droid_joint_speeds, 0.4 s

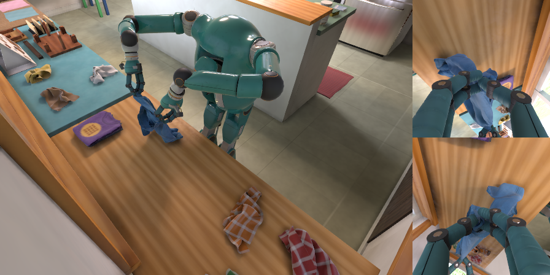R joints 76 63 -51 112 -94 77 46, 480 -126 1043, 28 34 -90, -89 -26 -38, 0, tips 0 -12 145, 12 3 146, -12 3 146. L joints 97 65 -78 107 -85 62 48, 499 108 1042, 28 -33 -90, 90 -23 36, 0, tips 0 4 142, 12 -6 145, -12 -5 144. Torso joints 487. Base. Camera 884 777 1761, -46 -49 -74, -72 69 0

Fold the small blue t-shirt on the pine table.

[0.11, 0.04, 0.09, 0.00, 0.06, 0.05, 0.03, 1.00, 0.000, 0.000, 0.000, 0.000, 0.000, 0.000, 0.000, 0.000, 0.000, 0.06, 0.16, 0.11, 0.05, 0.09, 0.04, 0.02, 1.00, 0.000, 0.000, 0.000, 0.000, 0.003, -0.002, 0.000, 0.000, 0.000, 0.000, 0.000, 0.000, 0.000]
